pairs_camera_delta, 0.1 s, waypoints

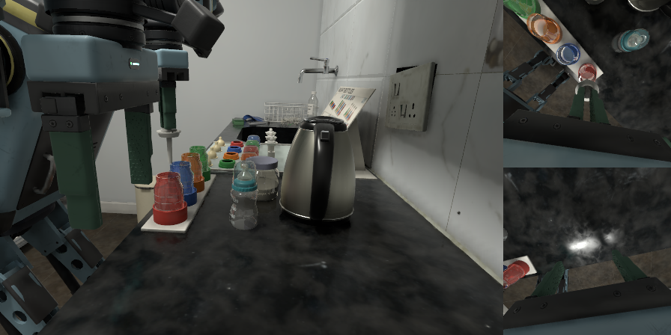R -120 19 272, -3 96 29, -7 28 -96, 89. L -154 -85 561, -2 96 27, 53 24 -81, 11. Base. Camera 276, 3 -96 -27

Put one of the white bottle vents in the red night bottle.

R: position x=+0 y=+1 z=+1 rotation rx=+0.0 ry=+0.0 rz=-0.1 | L: position x=-2 y=+7 z=-2 rotation rx=+0.0 ry=-0.1 rz=+0.0 grip=-11 | base forward=+0 left=+0 turn_left=+0.0
